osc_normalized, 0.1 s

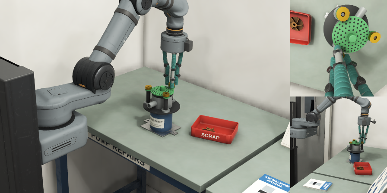R 639 11 179, 0 1 -100, -97 26 0, 23. Base. Camera -686 -1116 912, 66 63 -42, 70 -72 2

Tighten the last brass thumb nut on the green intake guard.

[0.000, 0.000, 0.000, -0.002, 0.002, -0.361, 0.78, 0.000, 0.000, 0.000]
